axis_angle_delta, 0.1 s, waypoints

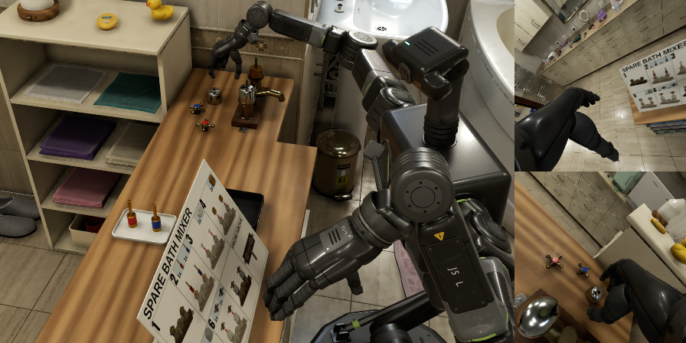R 400 -699 923, 0 -1 -100, 99 -16 0, 39, tips 15 10 124, 15 84 125, 6 44 74, -10 40 66, -22 39 59. L 406 392 1215, 0 0 -100, -100 0 0, 96, tips 15 12 123, 21 -106 124, 4 -106 125, -13 -107 122, -28 -104 102. Base. Camera 579 870 1838, -14 -76 -64, -99 16 2

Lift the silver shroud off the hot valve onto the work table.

right position: -2.7 4.0 2.5; rotation: 0.09 0.05 -0.99 1.6; gripper: 3.9; thumb: 0.0 0.0 0.0; middle: -0.1 0.0 -0.1; ring: 0.0 0.0 0.0; little: 0.0 0.0 -0.1
left position: 0.1 0.0 0.0; rotation: -0.69 0.68 0.25 0.2
base: 0.0 0.0 0.0
